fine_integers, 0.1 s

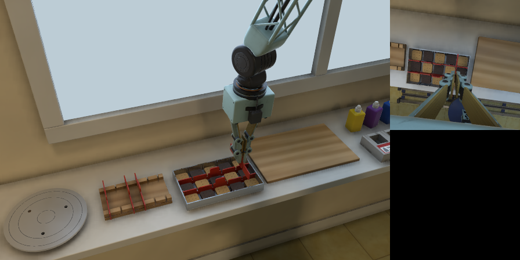R 662 233 105, 6 2 -100, -1 -100 -2, 2. Camera -145 655 873, 76 -26 -60, -33 -94 -1
66242,23251,10483,-31232,125,-995,211

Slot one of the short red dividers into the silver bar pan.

66253,23150,9681,-31360,114,-1021,0
